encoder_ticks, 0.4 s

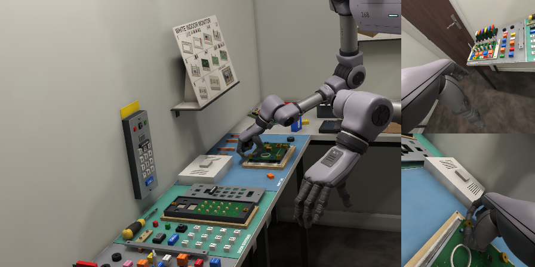R joints -17 12 92 -15 -47 48, 365 -398 29, 0 0 -100, 84 -55 0, 4, tips 14 32 108, 22 57 110, 5 45 63, -12 42 56, -28 40 51. L joints 22 23 85 23 -71 -2, 593 425 223, 0 0 -100, -100 0 0, 96, tips 15 12 123, 26 -105 124, 5 -106 125, -16 -106 122, -40 -102 103. Torso joints 674. Base. Camera 1113 1197 706, -31 -90 -30, -93 36 -11
1854,2185,3099,1872,1518,2592,4,14,32,108,22,57,110,5,45,63,-12,42,56,-28,40,51,2300,2306,3019,2312,1243,2026,96,15,12,123,26,-105,124,5,-106,125,-16,-106,122,-40,-102,103,674,0,0,2048

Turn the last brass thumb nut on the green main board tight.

1837,2233,3118,2033,1581,2374,5,14,31,108,22,58,110,5,45,62,-12,41,56,-27,40,51,2300,2306,3019,2312,1243,2026,96,15,12,123,26,-105,124,5,-106,125,-16,-106,122,-40,-102,103,674,0,0,2048
